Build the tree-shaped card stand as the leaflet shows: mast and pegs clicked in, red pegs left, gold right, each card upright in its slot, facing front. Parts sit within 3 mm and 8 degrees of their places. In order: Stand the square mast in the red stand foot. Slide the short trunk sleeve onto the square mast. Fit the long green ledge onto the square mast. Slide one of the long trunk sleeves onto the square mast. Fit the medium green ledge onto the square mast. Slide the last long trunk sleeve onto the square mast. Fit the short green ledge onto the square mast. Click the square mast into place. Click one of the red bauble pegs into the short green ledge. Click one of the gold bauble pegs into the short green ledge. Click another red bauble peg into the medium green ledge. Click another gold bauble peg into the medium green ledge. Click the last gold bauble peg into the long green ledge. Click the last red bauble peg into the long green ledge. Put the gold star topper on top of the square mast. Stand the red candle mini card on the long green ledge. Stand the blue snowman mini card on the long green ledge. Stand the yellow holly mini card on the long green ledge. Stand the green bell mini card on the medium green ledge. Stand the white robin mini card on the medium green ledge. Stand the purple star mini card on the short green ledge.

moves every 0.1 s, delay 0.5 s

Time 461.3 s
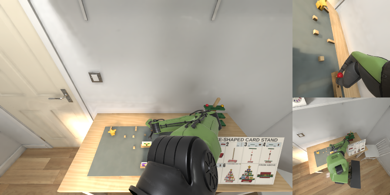C539 R512681369532591525434502575008t516531624i515562626m507544565r490542557e570593318 E440539

hold
Rt500504499i500496499
Rt499500500i500499500
Rt500498500i500502500
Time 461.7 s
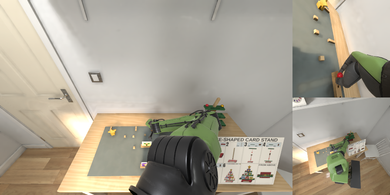C539 R512681369532591525434503575008t516530624i515562626m507544565r490542557e570593318 E440539

Rt500497500i500503500
Rt501496500i500504500
Rt500494500i500507500m500500502r500499502
Rt500496500i500505500m500501504r500499505
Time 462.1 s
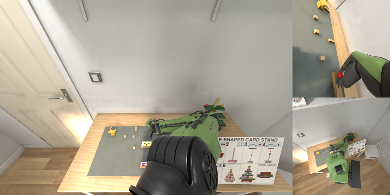C539 R512681369532591525434503575009t516530625i515562626m507544565r490542557e570594318 E440539

Rt499498500m500500504r500498506
Rm499500506r500499506
Rm500499504
Rm500499504
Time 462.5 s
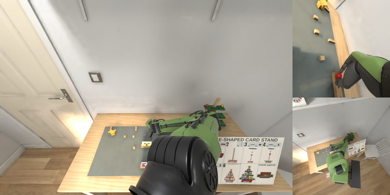C539 R512681369532591525434503575015t516525625i515567626m507544565r490542557e570594318 E440539

Rm500500502r500500501
Rm500500502r500500501
hold
hold
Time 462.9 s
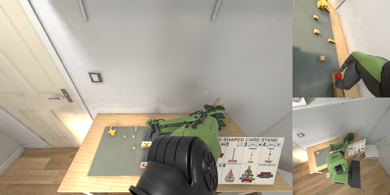C539 R512681369532591525434503575019t516523625i515570626m506544572r490540565e570594318 E440539

R497492497
R494482494501500500500
R490472491502500499500
R488467491503501498500
R485463500506503499500
R483463513509505500500
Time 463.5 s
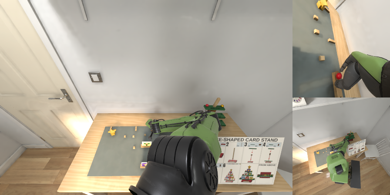C539 R512680368532591525434502575019t516523625i515570626m507543574r490540566e570592319 E440539

R484469527511507501500
R487475537511508502500
R488477543510510502500
R487477544509511503500
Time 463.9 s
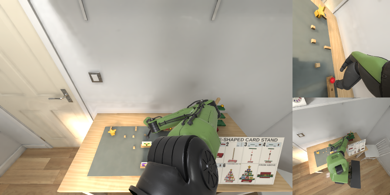C539 R506666367533589530435499576019t515523625i515570626m507543574r490540566e567580328 E440539

R485477542507512503500
R484477540505512503500
R481479535502511504500
R479479530500510504500
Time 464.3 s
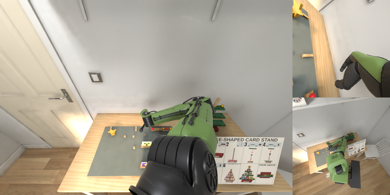C539 R500655381536585539445485582019t515523625i515570626m507543574r490540566e563585329 E440539

R477479524498509504500
R477480518497508504500
R485487509498504503500
R495494503
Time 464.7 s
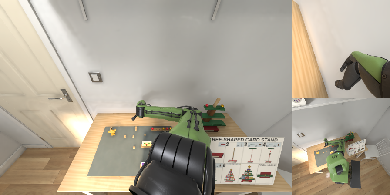C539 R493646398538584538461477589019t515523625i515570626m507543574r490540566e552600328 E440539

hold
hold
hold
hold
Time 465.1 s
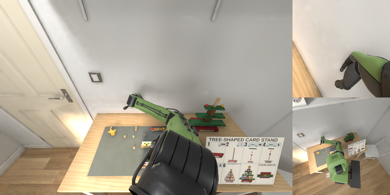C539 R484639405538588530473479594019t515523625i515570626m507543574r490540566e537607329 E440539

B496500502
B484500507
B468500514
B455499520
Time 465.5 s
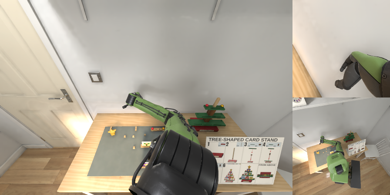C539 R484639405537588531473479594019t515523625i515570626m507543574r490540566e537607330 E440539

B451499523
B455499521
B466499515
B482500508
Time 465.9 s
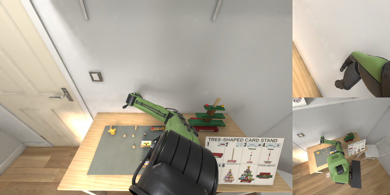C539 R485639405538588530472479594019t515523625i515570626m507543574r490540566e539607329 E440539

R497502502 B490500503
B485500506
B470500513
B456499518
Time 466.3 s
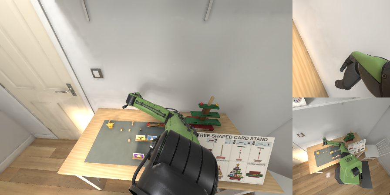C539 R483638406537588531473478594019t515523625i515570626m507543574r490540566e536607331 E440539

B447499522
B442499524
B440499525
R498501501 B443499524
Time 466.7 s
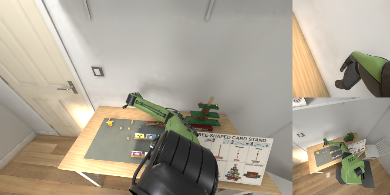C539 R485639405538587530472479594019t515523625i515570626m507543574r490540566e539606328 E440539

B450499521
B460499517
R499501501 B473499511
B488500504
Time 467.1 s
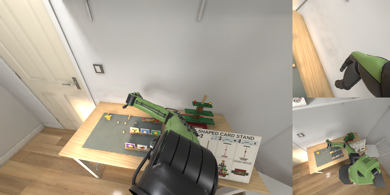C539 R484639405537588531473479594019t515523625i515570626m507543574r490540566e537607330 E440539

hold
hold
R499500500
hold
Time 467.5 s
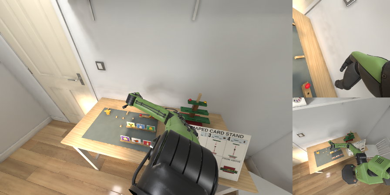C539 R483638406537588531472479594019t515523625i515570626m507543574r490540566e536607330 E440539

hold
hold
hold
hold
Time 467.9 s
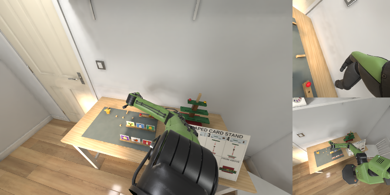C539 R484639405537588531472479594019t515523625i515570626m507543574r490540566e537607329 E440539

hold
hold
Rt499497500i500504500m499500503
Rt499487502i500513502m499502518
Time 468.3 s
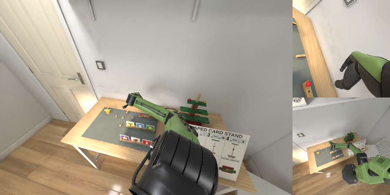C539 R484639405537588531472479594019t515523625i515570626m507543574r490540566e537607330 E440539

Rt499475501i504526501m498520540
Rt500471498i505526499m498553546
Rt501477497i506520497m500554533
Ri505512497m502537512
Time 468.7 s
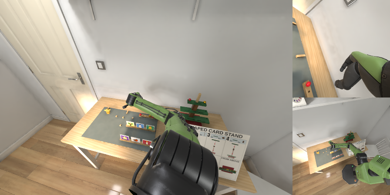C539 R484639405537588531473479594019t515523625i515571626m506543575r490540566e537607330 E440539

Rm502520500
Ri502502499
hold
R498499500t500510501i500495501m500494499
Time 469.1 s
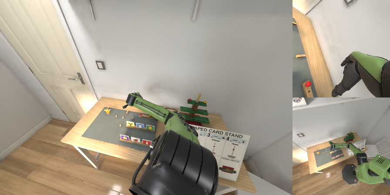C539 R484639405537588531473479594085t515494624i520600626m504587625r490540566e537607330 E440539

R494495501499501501500t500516501i500487501m500488500
R491492502498502502500t499515501i500485501m500488500
R494495502499502501500t499512500i500488500m500488500
Rt500514500i500489500m500488500
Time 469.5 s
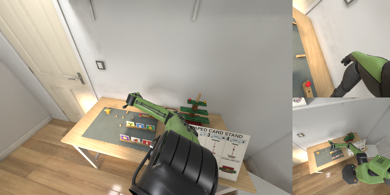C539 R484639405537588531473479594096t515488623i523605624m506606626r490540566e537607330 E440539

Rt500514500i500488500m500488500
Rt500513500i500488500m500488500
Rt500509500i500488500m500488500
Rt500499500i500499500m500499500
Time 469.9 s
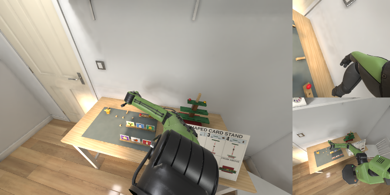C539 R481637406536589528475480595072t515505624i523590625m506592625r490540566e533607330 E440539

Rt501504499i500497499m500498499r500500498
Rt500499500i500498500m500498500r500500501
Rt500501500i500498500m500498500r500500501
Rt500504500i500497500m500497500r500500499
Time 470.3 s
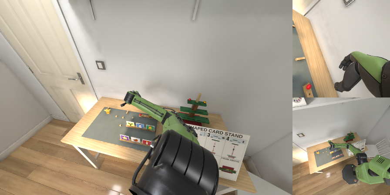C539 R481637406536589528475480595041t515520624i523576625m506577625r490540566e533607330 E440539

Rt500502500m500497500r499500500
Rt500502500i500499500m500498500r500500499
Rt500499500m500498500r500500501
Rt500502500i500499500
Rt500499500i500499500
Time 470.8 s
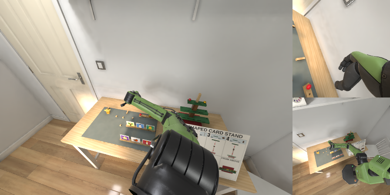C539 R481637406536589529475480595038t515521624i523573625m506574625r490540566e533607330 E440539

hold
Rt500499500
R500501500
R499516501498499501500
R498534503496498502500
R498545502495497503500
R499549500495497503500
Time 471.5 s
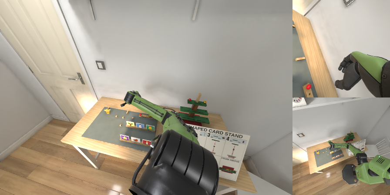C539 R481637406536589529475480595033t515522624i523570625m506571625r490540566e533607330 E440539

R501551499495497503500
R503550500496497503500
R505544502497498504500
R507536504498499503500
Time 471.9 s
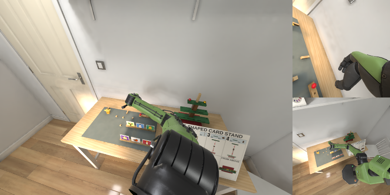C539 R481649407534591525473484595033t515523624i523570625m506571625r490540566e532611328 E440539

R507528505499499502500
R505520504499500502500
R504515503499500502500
R503511502
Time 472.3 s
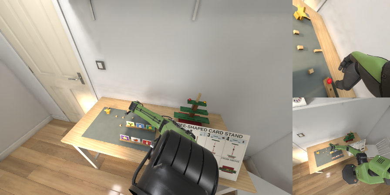C539 R482670407528594520470489595033t515523624i523570625m506571625r490540566e529616323 E440539

R502505501
R501501500
hold
hold
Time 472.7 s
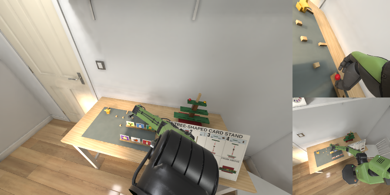C539 R484681409526595518470490595033t515523624i523570625m506571625r490540566e526618322 E440539

hold
Rt500505500i500496500m500496500
hold
Ri500496500m500496500
Rt500504500i500496500m500495500
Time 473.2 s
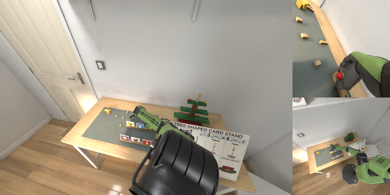C539 R485682409525595518470490595033t515523624i523570625m506571625r490540566e526618322 E440539

Rt500504500i500496500
R500500500i500496500m500495500
Rt500504500i500496500m500495500
Rt500499500i500496500m500495500
Ri500498500m500495500
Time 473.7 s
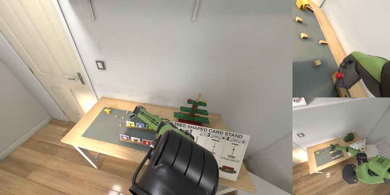C539 R485682409525595518470490595023t515528624i523566625m506566625r490540566e526618322 E440539

Rt500503500i500499500m501500500
Rt501510498i500498499m500499499r500500499
Rt501513497i500497499m500498499r500500497
Rt501511497m500497498
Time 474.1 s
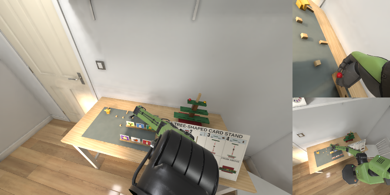C539 R485682409525595518470490595016t515530625i524561626m506560625r490540566e526618322 E440539

Ri499495498m500495498r500500497
Rr500500497
Rt501510497i499494498
Rt501511497r500500497
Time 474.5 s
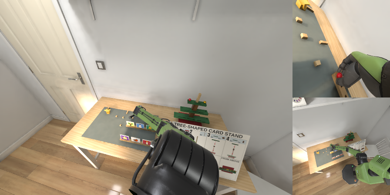C539 R485682409525595518470490595015t515531625i524561625m506560625r490540565e526618322 E440539

R500498500r500501497
R500493500e501493500
R500488500t501512497m500495498r500501498e500487500
R500488500r500501498e500487500
